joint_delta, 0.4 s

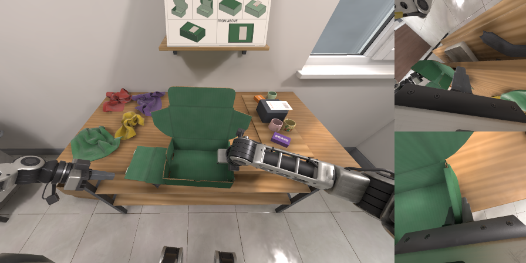R joints 46 34 -77 109 29 -82 -107, 428 -101 27, 40 1 -92, 1 -100 0, 9. L joints -27 81 -12 97 138 -43 -76, 327 348 35, 28 -68 -68, 72 62 -32, 0. Torso joints 436. Base. Head 4 47. Camera 119 6 529, 68 5 -73, 7 -100 0

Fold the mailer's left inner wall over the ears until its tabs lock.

R497500497495492507502497 L581383456432454449490500 B500500500 E500499
